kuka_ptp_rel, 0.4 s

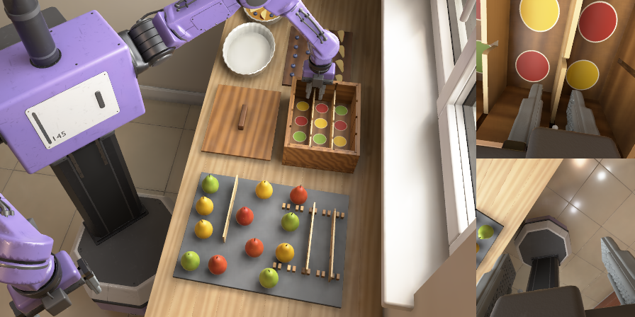R joints 154 4 11 75 21 -97 39, 553 -207 399, 0 0 -100, 0 -100 0, 94. L joints 146 48 -54 88 20 -41 -109, 250 687 59, 1 0 -100, -71 -70 -1, 29. Torso joints 811. Base. Camera 929 -111 1205, -45 33 -83, 60 80 -1

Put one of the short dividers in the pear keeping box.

R: PTP_REL {A1 0.05, A2 0.08, A3 -0.04, A4 0.10, A5 -0.05, A6 0.08, A7 -0.08}
L: PTP_REL {A1 4.88, A2 -5.15, A3 -4.00, A4 2.80, A5 1.16, A6 -3.99, A7 1.14}
